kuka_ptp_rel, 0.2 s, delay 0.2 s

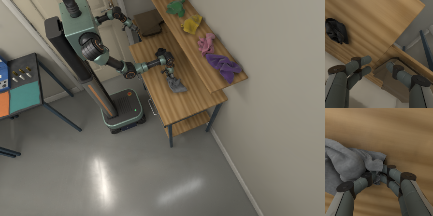R joints 23 -2 69 -3 -91 -104, 544 -231 819, 1 -3 -100, -25 97 -3, 0, tips 0 -10 146, 12 6 148, -12 6 149. L joints -18 29 131 27 -79 -40, 419 273 952, 48 -13 -87, -41 84 -35, 28, tips 0 23 145, 12 -22 146, -12 -22 146. Torso joints 806. Base. Camera 211 -1122 2148, 11 43 -90, 93 -36 -6

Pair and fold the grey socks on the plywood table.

R: PTP_REL {A1 -0.19, A2 0.41, A3 1.55, A4 0.63, A5 -1.10, A6 -0.18}
R: SET_thumb({thumb_x 0.0, thumb_y 9.7, thumb_z -7.2})
R: SET_index({index_x 0.0, index_y -7.8, index_z -4.7})
R: SET_middle({middle_x 0.0, middle_y -7.5, middle_z -4.6})
L: PTP_REL {A1 -0.14, A2 0.21, A3 0.07, A4 0.09, A5 0.16, A6 0.16}
L: GRIP(28.3)
